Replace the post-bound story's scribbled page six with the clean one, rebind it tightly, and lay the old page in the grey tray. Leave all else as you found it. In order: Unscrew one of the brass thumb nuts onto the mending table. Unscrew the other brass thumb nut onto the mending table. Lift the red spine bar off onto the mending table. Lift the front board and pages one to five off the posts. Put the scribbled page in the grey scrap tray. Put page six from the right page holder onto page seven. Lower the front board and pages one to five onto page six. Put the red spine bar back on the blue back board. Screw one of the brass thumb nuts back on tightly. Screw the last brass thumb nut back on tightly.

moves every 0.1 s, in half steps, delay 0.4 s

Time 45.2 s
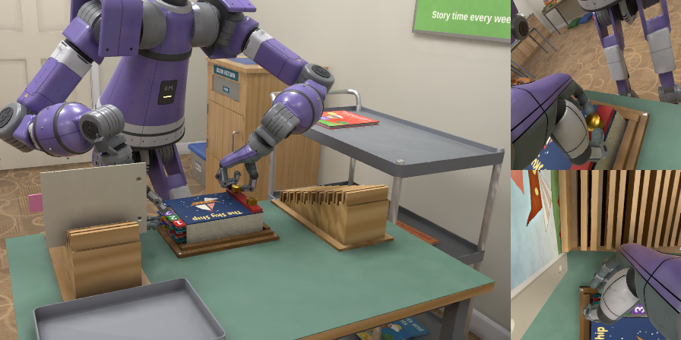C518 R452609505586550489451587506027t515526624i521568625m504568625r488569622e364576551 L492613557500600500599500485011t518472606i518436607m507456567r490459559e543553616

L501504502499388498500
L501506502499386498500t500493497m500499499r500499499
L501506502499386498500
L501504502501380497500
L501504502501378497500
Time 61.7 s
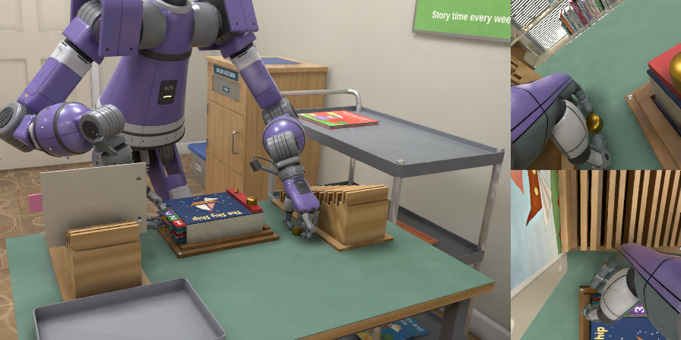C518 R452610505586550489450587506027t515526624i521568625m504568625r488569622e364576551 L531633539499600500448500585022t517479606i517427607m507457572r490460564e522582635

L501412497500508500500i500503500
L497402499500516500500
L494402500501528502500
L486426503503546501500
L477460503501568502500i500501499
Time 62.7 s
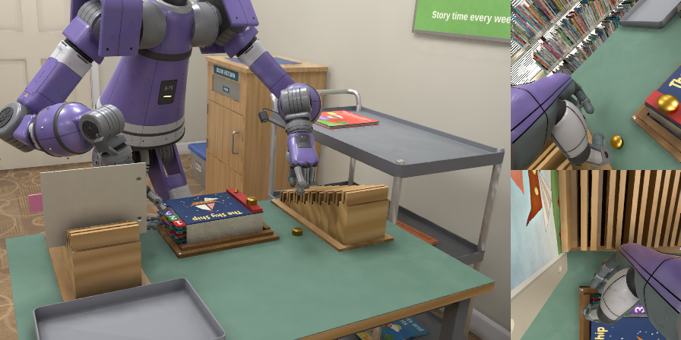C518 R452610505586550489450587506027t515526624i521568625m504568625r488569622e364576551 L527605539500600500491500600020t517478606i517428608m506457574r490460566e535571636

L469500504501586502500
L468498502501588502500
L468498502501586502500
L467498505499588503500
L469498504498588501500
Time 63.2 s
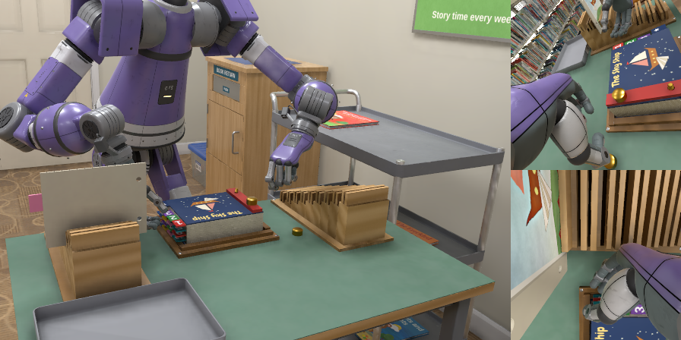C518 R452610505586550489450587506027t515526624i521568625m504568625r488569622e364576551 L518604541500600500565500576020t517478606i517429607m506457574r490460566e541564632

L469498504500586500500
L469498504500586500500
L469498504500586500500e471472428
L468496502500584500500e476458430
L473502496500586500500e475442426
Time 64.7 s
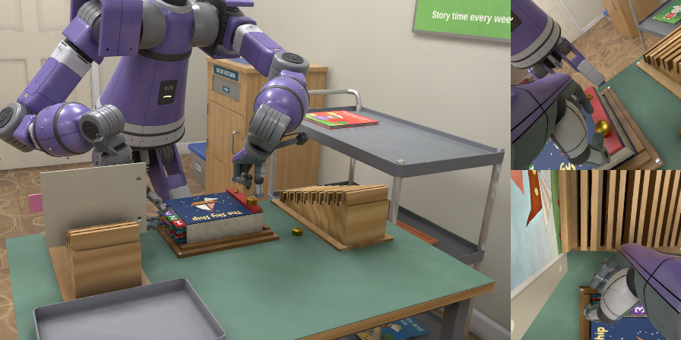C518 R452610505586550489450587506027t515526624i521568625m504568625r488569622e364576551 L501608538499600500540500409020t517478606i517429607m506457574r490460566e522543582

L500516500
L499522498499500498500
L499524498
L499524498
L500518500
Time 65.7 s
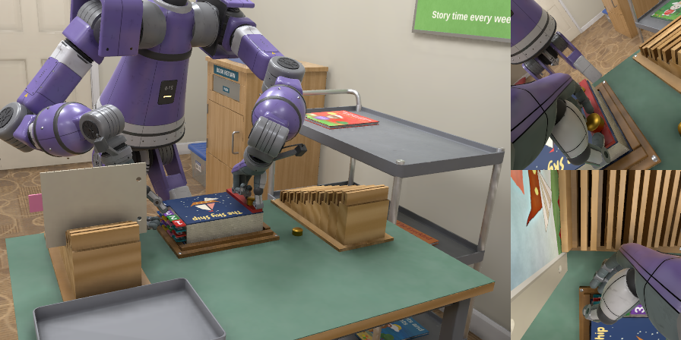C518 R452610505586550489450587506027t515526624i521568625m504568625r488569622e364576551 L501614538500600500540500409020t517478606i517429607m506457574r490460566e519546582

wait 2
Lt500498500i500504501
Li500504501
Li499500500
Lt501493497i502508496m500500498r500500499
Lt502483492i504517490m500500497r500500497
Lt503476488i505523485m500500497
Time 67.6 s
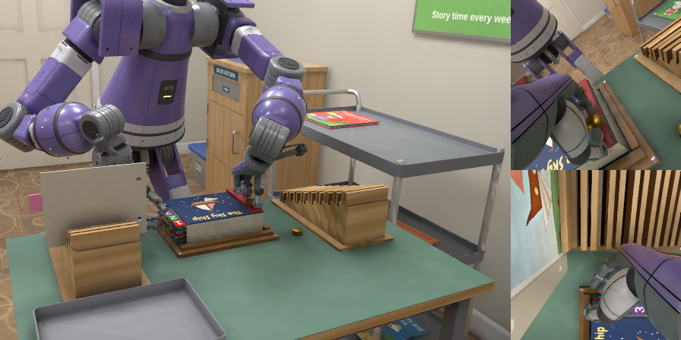C518 R452610505586550489450587506027t515526624i521568625m504568625r488569622e364576551 L501614538500600500544500410010t516471606i518435608m507456566r490459558e519546582

L499502498500446500500
L499502496500446500500
L499502496498446501500
L499504496498446501500
L499504498500456500500
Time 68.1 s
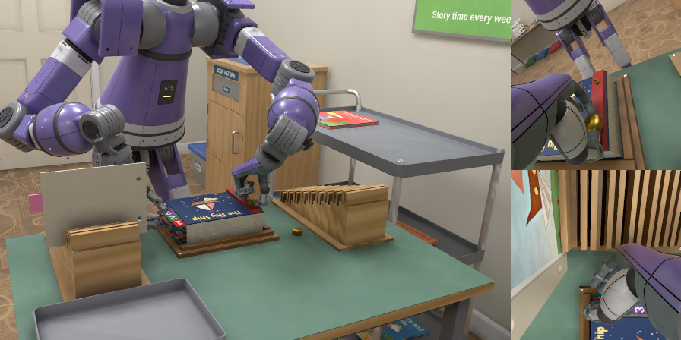C518 R452609505586550489450587506027t515526624i521568625m504568625r488569622e364576551 L501614538500600500577500437010t512470606i519436608m507456563r490458556e526548588

hold
hold
hold
L500504500500450500500t505478489i504522487m500499499r500499499e528506543
L502506499500400500500t504483492i503518490
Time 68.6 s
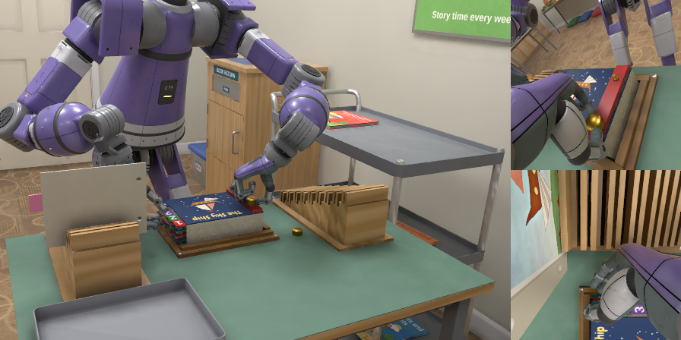C518 R452609505586550489450587506027t515526624i521568625m504568625r488569622e364576551 L501614538500600499597500474010t516471607i518435608m507455563r490458556e534551598

L503506501500384500500t503486493i502515492
L503506503500388500500t502489495i501513494e540508589
L501506504500390500500t503490496i501512495e523520584
L499508503500396500500t501491496i502510495e488560578
L499508503498396501500i502510496e462582567
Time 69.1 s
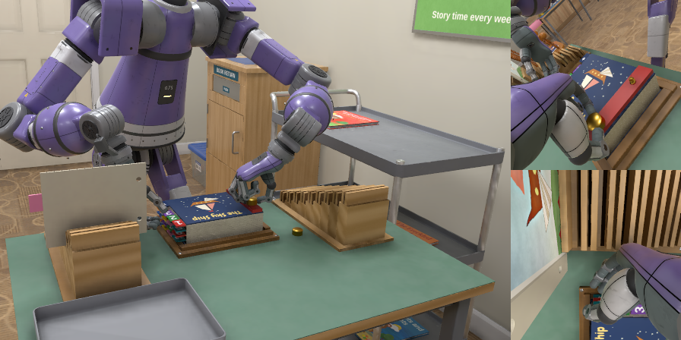C518 R452610505586550489451587506027t515526624i521568625m504568625r488569622e364576551 L502614537501600499600499510011t518471607i519436608m507455563r490457555e539553607

L497508503499392498500t500491497i501509496e451580550
L497506503499390498500t500492497
L496506501499388498500t501492497
L498506501499382498500i501508497
L498506501499378498500
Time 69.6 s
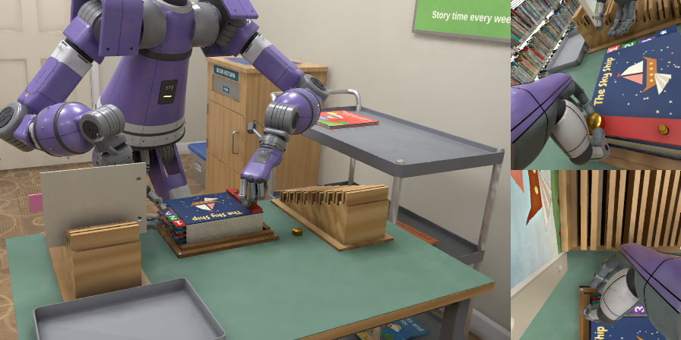C518 R452609505586550489450587506027t515526624i521568625m504568625r488569622e364576551 L502614538500600500537500593011t519472606i518436607m507455562r490457555e541563628

L498506501499376498500e399550442
L497504499499378498500t501493497e408528427
L496504500499394498500
L497504499501436497500
hold
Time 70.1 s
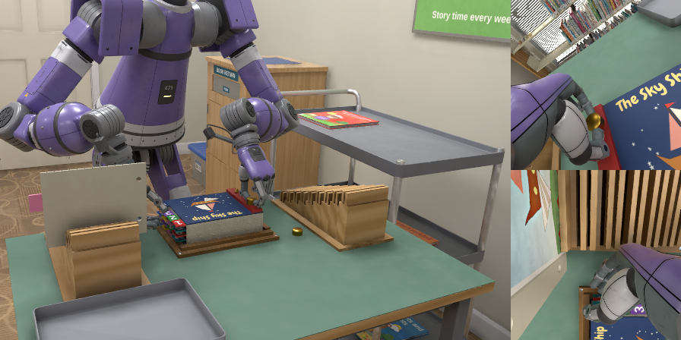C518 R452609506586550489450587506027t515526624i521568625m504568625r488569622e364576551 L502614538500600500446500584012t518472606i518436607m507455562r490457555e521581627

hold
L500500500500500500500
hold
hold
hold
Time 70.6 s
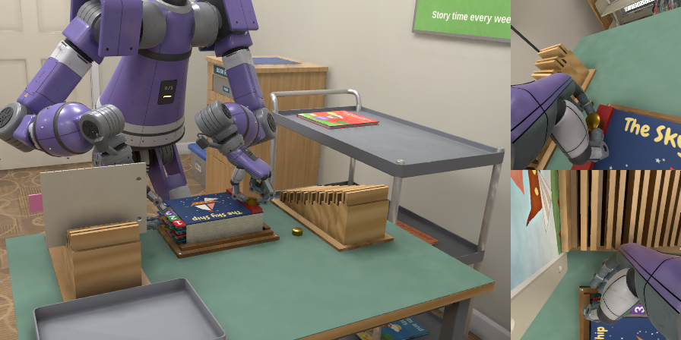C518 R452609505586550489450587506027t515526624i521568625m504568625r488569622e364576551 L502614538500600499404500528011t517472606i518436608m507455562r490457555e505585614

hold
L499502498t501496499i501504499
L499504498502502499500t499500500i500501500
L500504500502504499500t500501500i500499500
L500504500500512500500t500502500i500498500
L502504499500552500500t500503500i500498500
L502502499501594502500t500504500i500497500e581482558
L502500499501616502500i499497500
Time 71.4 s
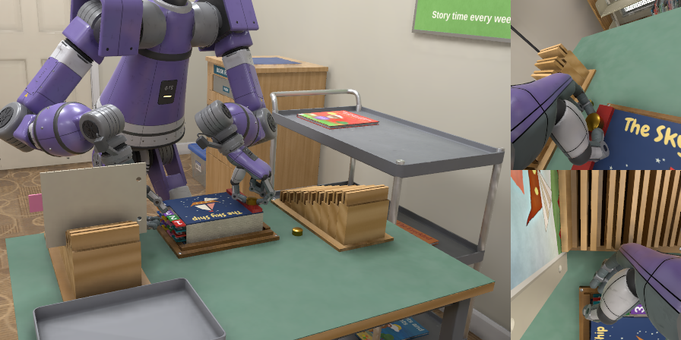C518 R452609505586550489450587506027t515526624i521568625m504568625r488569622e364576551 L502614538500600499404500528012t518472606i518435608m507455562r490457555e505585614

L502500499501622502500
L499502498501622502500i499498500m500501503r500501503e599438547
L499502498501620502500
L500500500501616504500r500501502
L500500500501610504500
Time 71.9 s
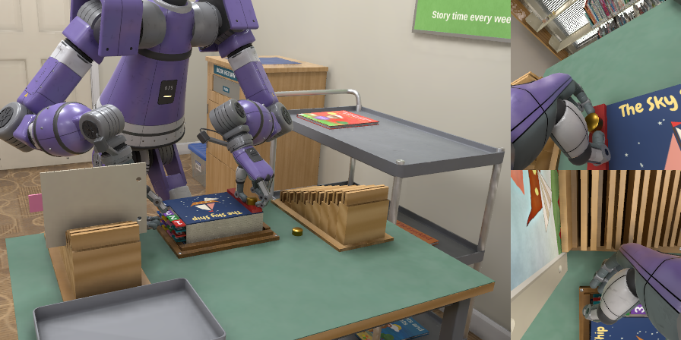C518 R452609505586550489451587506027t515526624i521568625m504568625r488569622e364576551 L502614538500600500435500576018t518476606i517432608m507455562r490457555e519582624

L502500499500602504500
L501498497500600504500e524448452
L499498498501604502500
L499498498501608502500m500500502r500501502
L497498499501614502500t499500500m500501505r500501505
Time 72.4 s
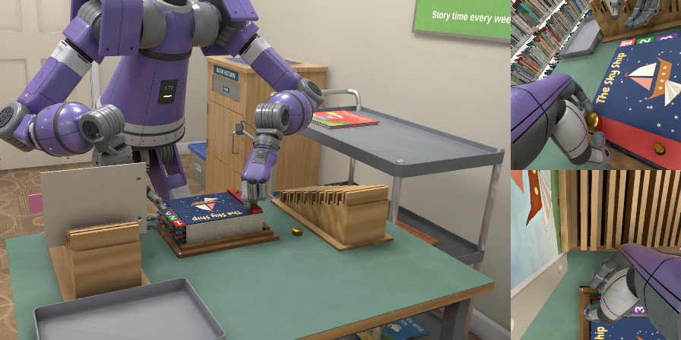C518 R452610505586550489450587506027t515526624i521568625m504568625r488569622e364576551 L502615538501600500537499593019t518477606i517430607m507456565r490458558e540565629

L497496499501618502500m500500506r500501506
L496496500503620501500m500500506r500501505e450466391
L496496500503622501500m500500504r500500503
L500498500502620499500r500500502
L501498502502620499500e429466421
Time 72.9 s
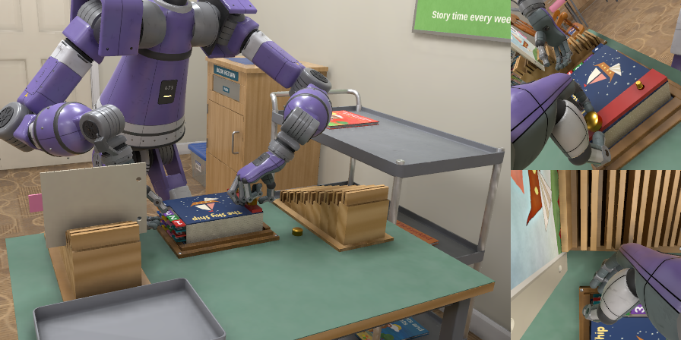C518 R452610505586550489450587506027t515526624i521568625m504568625r488569622e364576551 L502615538501600499598499522019t518477606i517430608m507456567r490459560e539556611

L501498502501604497500m500500501r500500501
L500498500501560497500
hold
hold
hold
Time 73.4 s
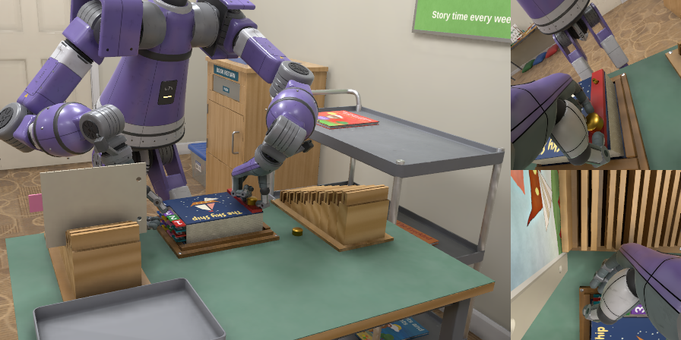C518 R452609505586550489450587506027t515526624i521568625m504568625r488569622e364576551 L501615538499600499563500422019t517477606i517430608m506456574r490460565e524548586

Lt500496500i500504500
Lt501495500i501505500
L500500500500498500500i501505500
Li501505500
L500500500500498500500t500501500i500501500
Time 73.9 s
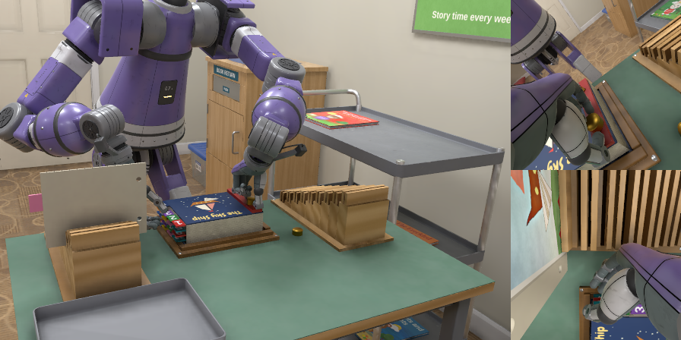C518 R452610505586550489450587506027t515526624i521568625m504568625r488569622e364576551 L501614538500600500540500409019t517477606i517430608m506456574r490460566e519546582

L502500499500488500500t499500499i500503499m500500499
L502500499500448500500t500497498i501505497m500500497r500500497
L502502499498406501500t500494497i501507496
L502502499498386501500m500500497r500500497e568522572
L501500497500380500500t501493498i501509497m500500497r500500497
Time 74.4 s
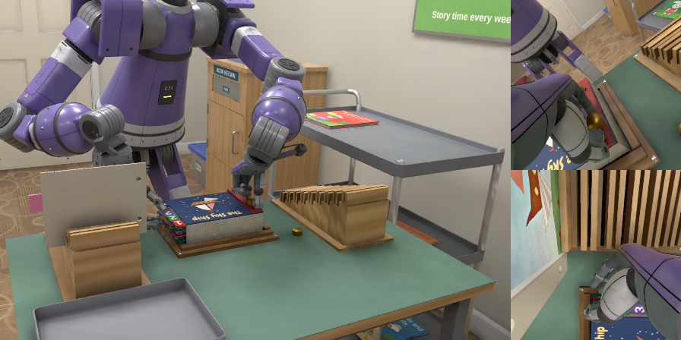C518 R452610505586550489450587506027t515526624i521568625m504568625r488569622e364576551 L501614538500600500541500409012t518473607i518435608m506456574r490460566e520546582

L501500497500378500500t501494498m500500497
L502502499498378501500m500500497r500500497e563524608
L504504500498384501500m500500497r500499497
L504504500500386500500
L503504501500390500500m500500497r500499497e518526583
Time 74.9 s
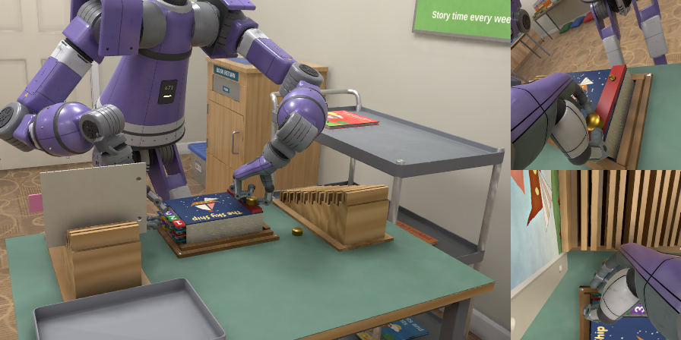C518 R452610505586550489450587506027t515526624i521568625m504568625r488569622e364576551 L501614538501600500597499477011t518472606i518435607m507456570r490459562e532551596

L498504501498396501500e486562577
L501506502497396499500e458584567
L501506502499392498500m500499498r500499499
L501506502499386498500
L499506503499382498500
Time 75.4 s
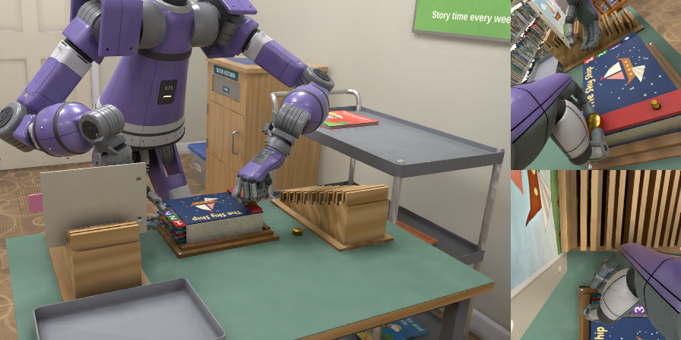C518 R452610505586550489451587506027t515526624i521568625m504568625r488569622e364576551 L502614538500600500569500572011t518472606i518436607m507456565r490458557e543556621

L498504501499380498500
L498504501499378498500
L498504501499378498500e403544440
L498504501499378498500
L498502501499398498500e417512434
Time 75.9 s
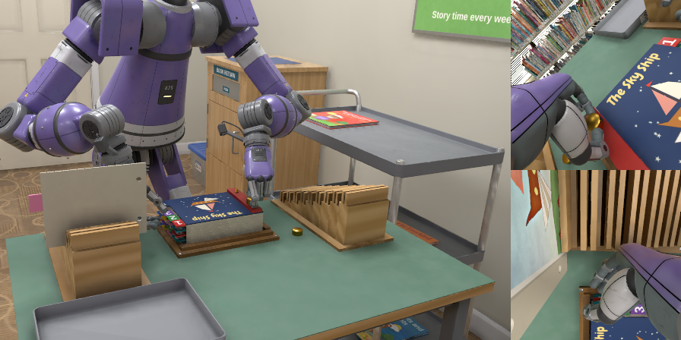C518 R452610505586550489450587506027t515526624i521568625m504568625r488569622e364576551 L502614538500600500475500597011t518472606i518436607m507455563r490457556e530576631

L498502501502442499500
hold
hold
hold
Lt500496498i501505498
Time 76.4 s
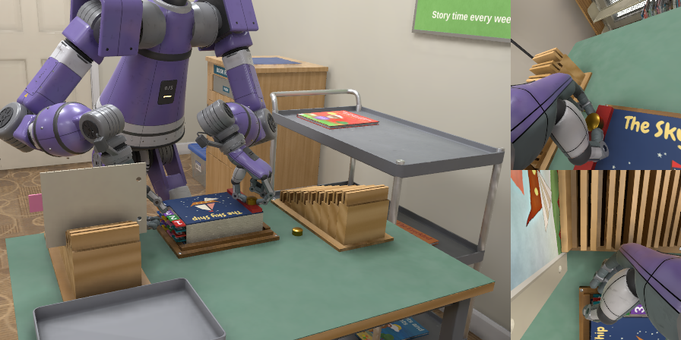C518 R452609505586550489451587506027t515526624i521568625m504568625r488569622e364576551 L502614538500600499405500530011t517472606i518436608m507455563r490457556e505586616

L498502501500502500500t500499500i500501500
L498502501500504500500t500501500i500499500
L500504500500512500500t500502500i500499500
L501504497500552500500t500503500i500498500
L502502499503594501500t500503500i500497500e581484558
L502500499501616502500t499504500i499497500
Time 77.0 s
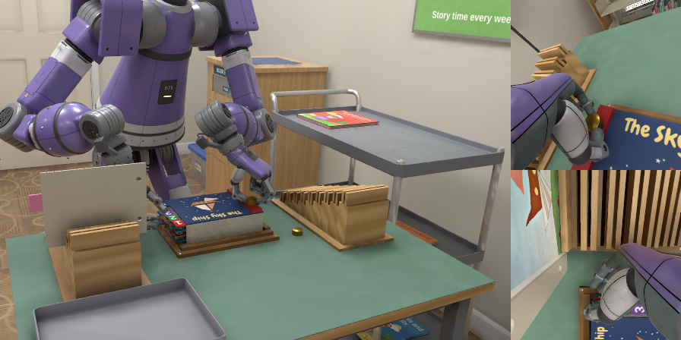C518 R452610505586550489450587506027t515526624i521568625m504568625r488569622e364576551 L502614538500600500404500528011t518472606i518436608m507455563r490457556e504586615

L501500497501620502500t499502500e602454560
L499500498501620502500i500498500m500500502r500501502
L499500498501622502500i500498500
L500500500500616504500
L502498499500608504500
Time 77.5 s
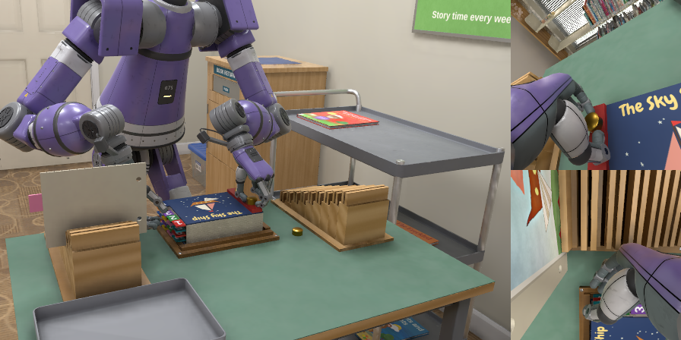C518 R452609505586550489451587506027t515526624i521568625m504568625r488569622e364576551 L502614538500600500428500569016t518475606i517432608m507455563r490457556e518583625

L501498497500606504500
L500498496501606502500m500501501e530444445
L499498496501606502500m500501505r500501504
L499496498501610502500m500501507r500501506
L497496499501616504500r500501506
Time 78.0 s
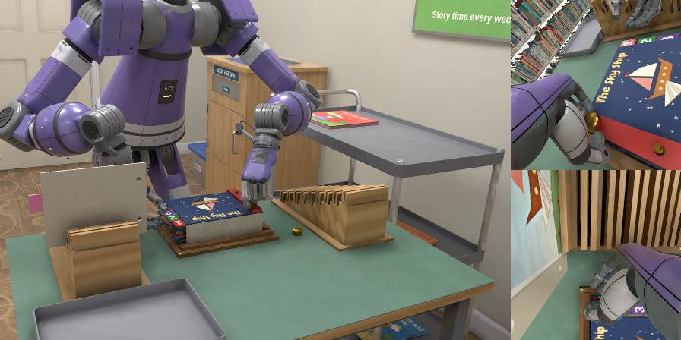C518 R452610505586550489450587506027t515526624i521568625m504568625r488569622e364576551 L502614538501600500536499593019t517476606i517430607m507455565r490458558e538566629

L497496499501616502500m500500504r500500504
L496496500501620502500m500500503e447462390
L498498501502622499500
L500498500502622499500r500500501
L498500501502620499500e431470420
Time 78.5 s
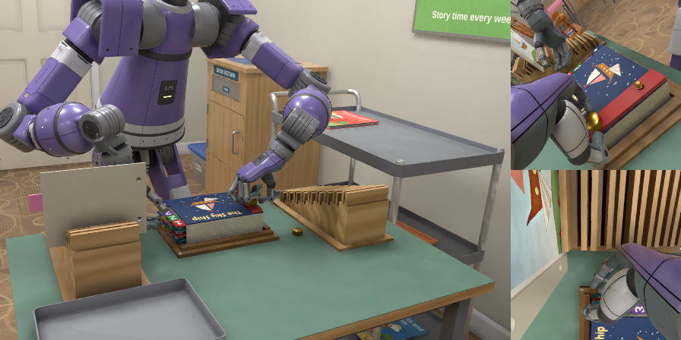C518 R452609505586550489450587506027t515526624i521568625m504568625r488569622e364576551 L502615538501600500598499520018t517476606i517430608m507456571r490459563e539557611

L500496500502604499500
L502496499501558497500
hold
L501502502
hold
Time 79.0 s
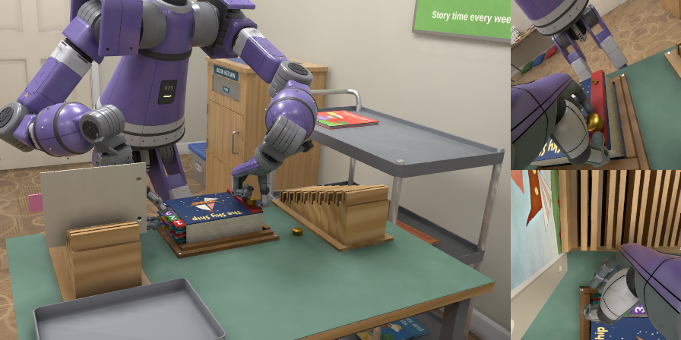C518 R452610505586550489450587506027t515526624i521568625m504568625r488569622e364576551 L501614538499600499562500421018t517476606i517430608m507456574r490459566e523548586

hold
Lt500496500i500504500
L500500500500498500500t500495500i500505500
Lt501496500
L500500500500498500500t501497500i501505500
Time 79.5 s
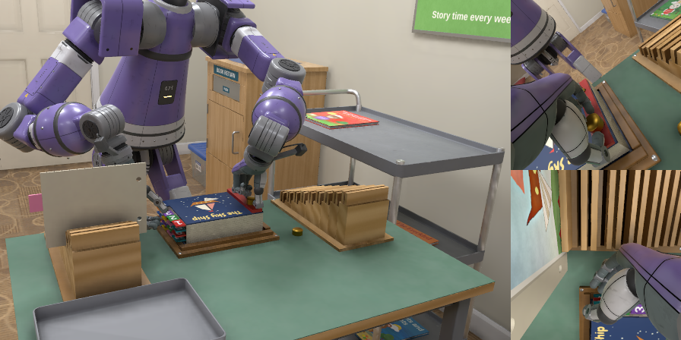C518 R452610505586550489450587506027t515526624i521568625m504568625r488569622e364576551 L501614538500600499540500408018t517476606i517430608m507456574r490459566e520547582

L500500500500496500500t500503500i500501500
L500500500500488500500t500500499i501502499m500500499r500500499
L500502500500450500500t500496498i501505497m500500497r500500497
L501502497500408500500t500493498i501507497e549516547
L501502497500384500500m500500497r500500497
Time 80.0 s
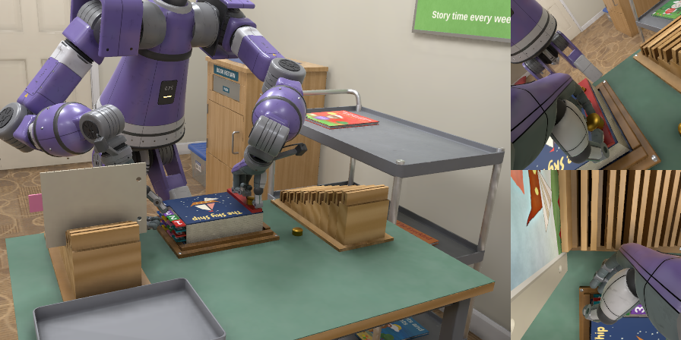C518 R452610505586550489450587506027t515526624i521568625m504568625r488569622e364576551 L501614538500600499541500409012t517473607i518435608m507456574r490459566e520547582

L502500499500382500500t501493498i501508498m500500497r500500497
L502502499498380501500m500500497
L504502499497382499500m500500497r500500497e558522606
L503504501500382500500m500500497
L503504501500388500500m500500497r500499497
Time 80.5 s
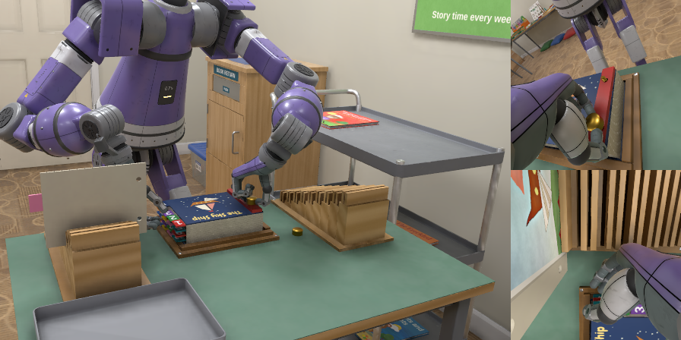C518 R452610505586550489451587506027t515526624i521568625m504568625r488569622e364576551 L501614538501600500590499457011t516472606i518436607m507456571r490459562e529550591

L501504502498394501500e516528582
L498504501498396501500m500500497r500499498e484562578
L499506503498394501500e456584567
L501506502499390498500i501508497m500499498r500499498
L500506500499388498500
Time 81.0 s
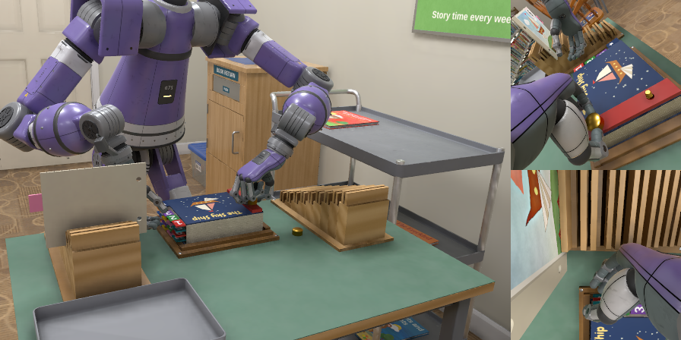C518 R452610505586550489451587506027t515526624i521568625m504568625r488569622e364576551 L502614537501600500582499557010t517471606i518436607m507456566r490459558e542556617

L498506501499382498500
L498504501499382498500
L498504501499380498500
L498504501501380497500e403542440
L498504501501376497500
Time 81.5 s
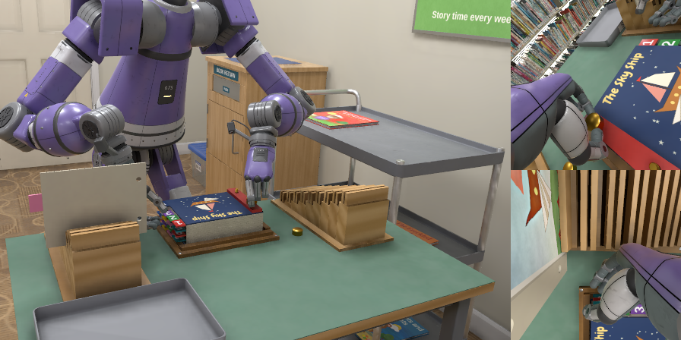C518 R452609505586550489450587506027t515526624i521568625m504568625r488569622e364576551 L502614538499600500496500600011t517472606i518436607m507455563r490457556e533573631

L496502501501398497500e415512433
L498502501501442497500
hold
hold
hold
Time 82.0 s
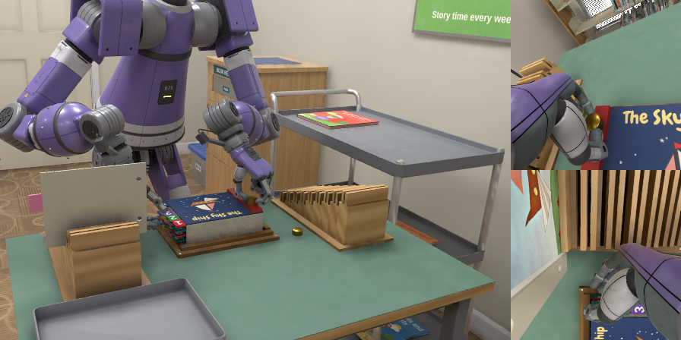C518 R452610505586550489450587506027t515526624i521568625m504568625r488569622e364576551 L502614538499600499409500542011t517472606i518436608m507455563r490457555e508586620

Lt501496498i501505498
L498504501500502500500t500499500i500501500
L500504500500504500500t500501500i500499500
L499502498502514499500t500502500i500498500
L499502498502552499500t500503500i500498500
L501502497503594501500t500503500i500498500e581486558
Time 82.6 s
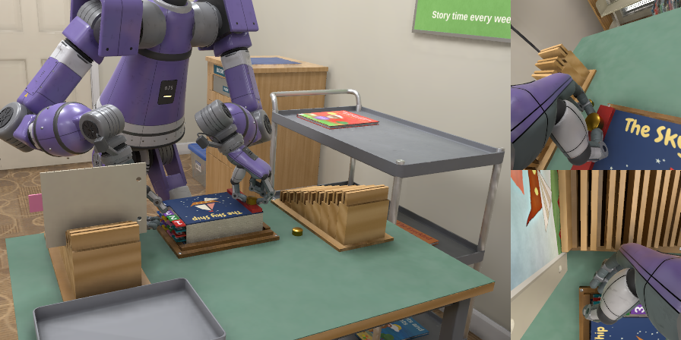C518 R452610505586550489450587506027t515526624i521568625m504568625r488569622e364576551 L502614538500600499404500527011t517471606i518436608m507455563r490457555e502587615

L502502499501616502500t499504500i499497500
L502500499501620502500t499502500m500501504r500501504e604456561
L499500498501624502500t500501500m500501507r500503506
L499500498501622502500i500499500m500501507r500502506
L500498500499618503500m500500506r500501505
